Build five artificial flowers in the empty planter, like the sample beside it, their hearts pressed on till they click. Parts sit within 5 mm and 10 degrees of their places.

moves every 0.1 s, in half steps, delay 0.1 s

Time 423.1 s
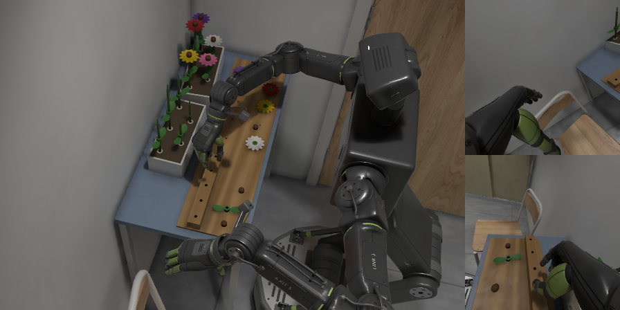C553 R505844500520596481429501429017t515524624i515569626m507543574r490540566l479539559e566805578 L494797390500600500597500474096t515512623i521394624m504394625r487393622l472396602e581764346

R519538445496464498500
R519536448498466497500
R518536450498466497500
R515530457496470498500
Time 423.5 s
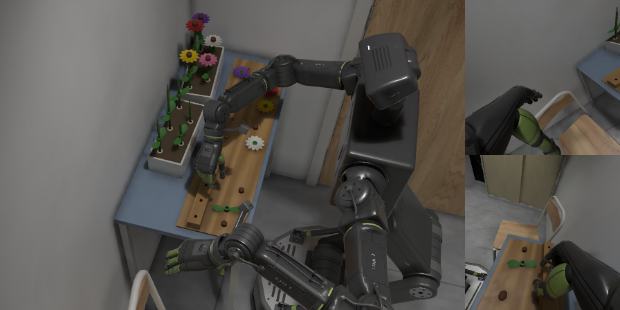C553 R509852488527595486451501413017t515524624i515569626m507543574r490540566l479539559e561810568 L494797390500600500597500474096t515512623i521394624m504394625r487393622l472396602e581764346

R513526465497476499500
R510520475497482499500
R508516483500486500500
R507510488500490500500
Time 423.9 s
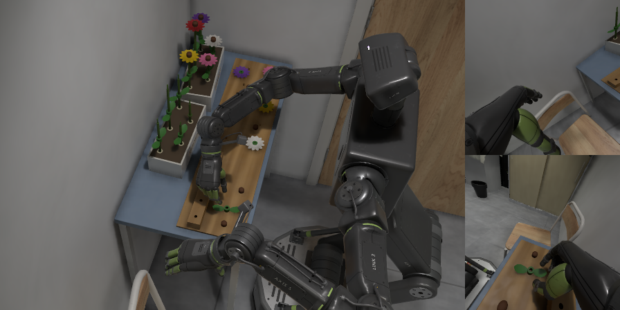C553 R512859480531595489468499405017t515524624i515569626m507543574r490540566l479539559e558813559 L494797390500600500597500474096t515512623i521394624m504394625r487393622l472396602e581764346

R505506492500494500500
R504504495
R503500498500498500500
hold
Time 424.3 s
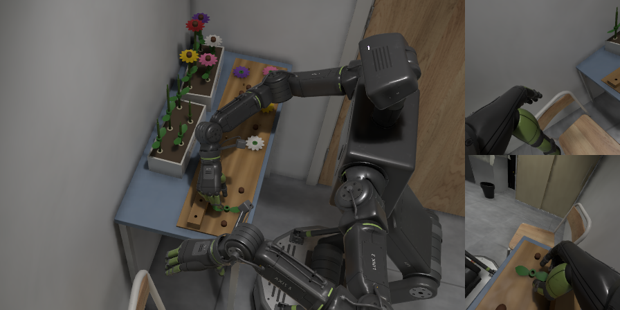C553 R513861478531595491473500404017t515524624i515569626m507543574r490540566l479539559e557814556 L494797391500600500597500474096t515512623i521394624m504394625r487393622l472396602e581764346

hold
R501498502
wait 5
R507512496
R512526490
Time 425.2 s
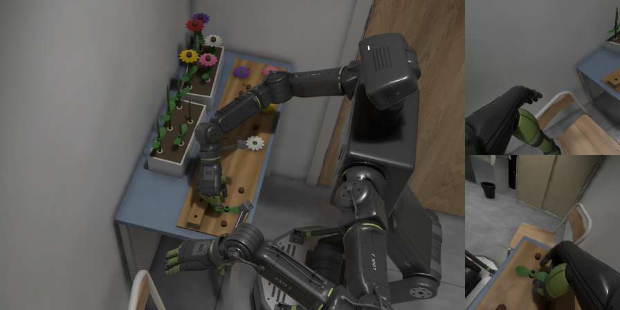C553 R513861478531595491474500403017t515524624i515569626m507543574r490540566l479539559e557814556 L494797391500600500597500474096t515512623i521394624m504394625r487393622l472396602e581764346

R513530491
R513526494t500504500i500494500
R508518497
R506510498t500504500i500494500
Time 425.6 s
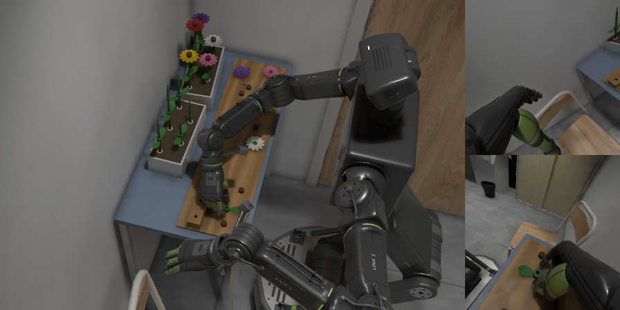C553 R515867476532594491474500403016t515525624i515569626m507543574r490540566l479539559e558817554 L494797390500600500597500474096t515512623i521394624m504394625r487393622l472396602e581764346

R506504501t500504501i500494500
Rt500503500i501494500
R501498502t500504500i501494500
Ri501495500
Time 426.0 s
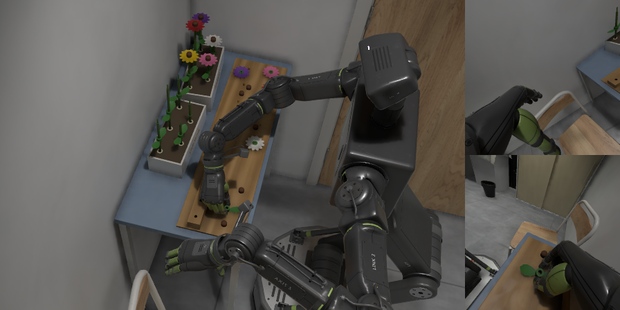C553 R515869476531595491474500403008t515530625i515561626m507543574r490540566l479539559e559818554 L494797391500600500597500474096t515512623i521394624m504394625r487393622l472396602e581764346

Rt501505499i501495498r500500499
Rt501508498i501492497m500500497r500500497l500501498
R504496502i501493497l501500497
R507480507t501510498i501492498m500500497r500500497l501501497e496488512
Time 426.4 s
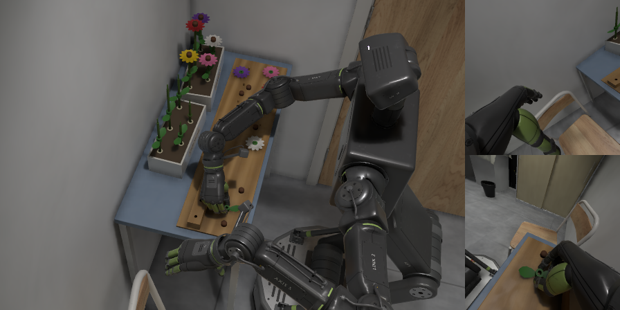C553 R515869476531595491474500403006t515530625i516559626m507543574r490540565l479539559e559818554 L494797390500600500597500474096t515512623i521394624m504394625r487393622l472396602e581764346

R508462516500502500500t501507499i501494499m500500497r500500497l501501498
R512450537500512500500t501506499i501495499m500500497l500501498
R516444554500522500500i501494498m500500497r500501498
R513446561500532500500
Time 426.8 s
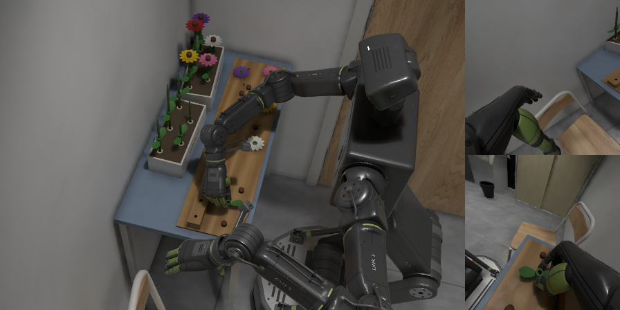C553 R517862479531595490471500404005t515531625i516559626m507544569r490540561l479540555e560815560 L494797390500600500597500474096t515512623i521394624m504394625r487393622l472396602e581764346

R503452557498536501500
R498456556500538500500t501506498i500493498
R493458556500538500500i500494498
R489458557500538500500
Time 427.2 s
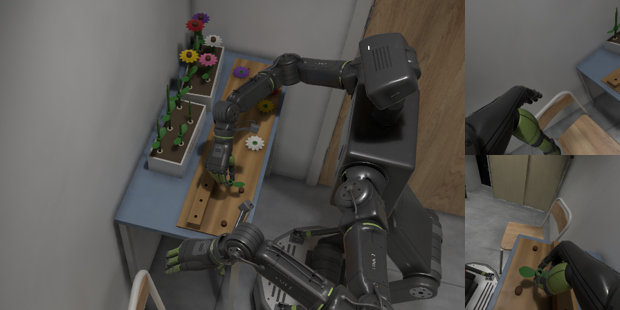C553 R517852492527595483447500415005t515531625i516559626m507544568r490541560l479540555e567812575 L494797391500600500597500474096t515512623i521394624m504394625r487393622l472396602e581764346

R487462558500538500500e532474546
R485462559500538500500e529472541
R483464558500538500500e528476537
R480464558500538500500e527478531
